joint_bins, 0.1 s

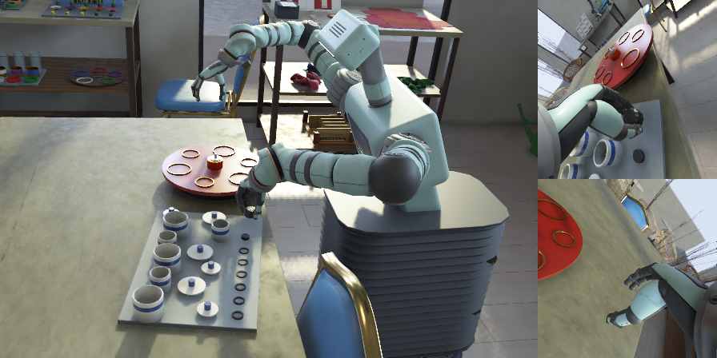R joints 129 106 -92 119 -113 73 -161, 558 -332 151, 0 0 -100, 100 9 0, 57, tips 13 4 105, 17 74 105, 3 74 105. L joints 129 93 -107 129 116 -42 4, 491 175 54, -1 0 -100, -46 89 0, 24, tips 13 -21 105, 18 -58 105, 3 -57 105. Torso joints 65. Base. Camera 675 1303 765, -17 -86 -48, -99 16 7

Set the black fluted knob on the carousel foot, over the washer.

128 128 128 128 128 128 128 182 128 128 128 128 128 128 128 128 128 138 124 130 129 122 121 157 30 128 128 128 128 128 128 128 128 128 128 128 128 128
